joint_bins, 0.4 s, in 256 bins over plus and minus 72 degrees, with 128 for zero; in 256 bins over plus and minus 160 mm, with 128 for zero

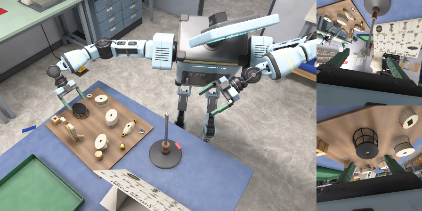R joints -36 81 62 53 128 -93 -100, 325 -710 93, 36 53 -77, -83 56 1, 87. L joints -7 147 55 126 80 -9 52, 449 -19 333, 40 -79 -47, 89 45 -1, 110. Torso joints 389. Base. Camera 1129 -148 1092, -64 -8 -76, -12 99 0

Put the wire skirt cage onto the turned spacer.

123 129 120 129 137 137 123 201 128 128 128 128 127 128 129 255 128 128 128 128
